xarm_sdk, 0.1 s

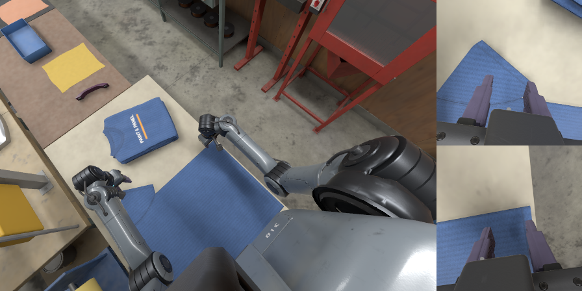R 437 -209 67, 0 0 -100, 1 -100 0, 45. L 544 220 122, 0 0 -100, 1 -100 0, 45. Base. Head -44 72. Camera 197 -36 898, 22 -22 -95, -70 -72 0
right.set_servo_cartesian([436.6, -209.0, 67.2, 179.8, 0.0, 0.3])
right.set_gripper_position(408)
left.set_servo_cartesian([543.9, 219.5, 122.0, 179.8, 0.1, 0.5])
left.set_gripper_position(403)
base.move(0.0, 0.0, 0.0)
head.move(-44.1, 71.8)

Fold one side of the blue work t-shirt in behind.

right.set_servo_cartesian([436.7, -208.9, 61.9, 179.9, -0.1, 0.3])
left.set_servo_cartesian([545.8, 249.8, 88.4, 179.9, 0.0, 0.5])
head.move(-44.1, 76.1)
